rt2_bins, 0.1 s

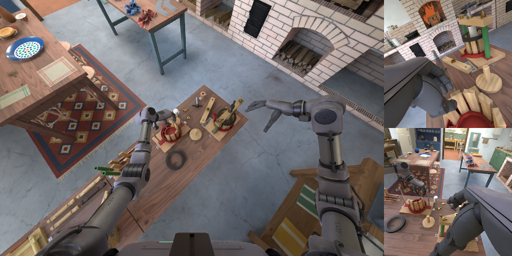R 461 -292 459, -26 42 -87, 86 52 0, 96, tips 15 -12 123, 26 105 124, 5 106 125, -16 106 122, -40 102 103. L 578 138 167, -8 -27 -96, -70 70 -14, 20, tips 15 -29 124, 22 -64 125, 5 -64 125, -11 -40 62, -27 -38 56. Base. Head 0 69. Camera 216 0 981, 36 0 -93, 0 -100 0

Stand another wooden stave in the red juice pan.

0 128 128 128 128 128 128 0 128 128 128 128 128 128 128 128 128 128 128 128 128 128 128 121 145 128 133 127 127 201 128 128 128 128 128 128 128 128 128 128 128 128 128 128 128 128 128 128 128 128
